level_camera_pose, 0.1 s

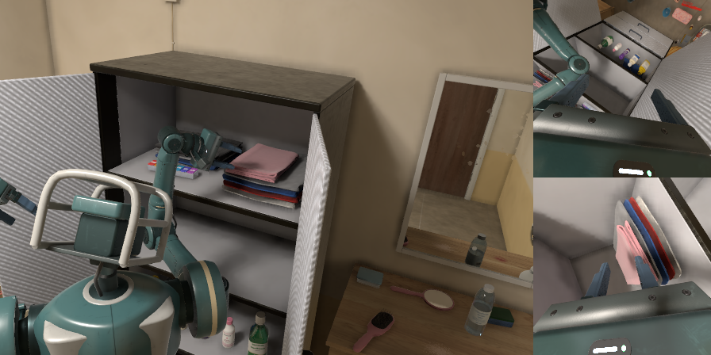R -62 469 1168, 81 38 45, -34 93 -17, 44. L -588 586 941, 53 78 34, -84 44 31, 110. Camera 1799, 3 41 91, 100 -8 0
R484617542581538545466593483044 L353646485553578534416544531110

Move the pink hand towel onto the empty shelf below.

R486618544580540545465592481036 L353647485
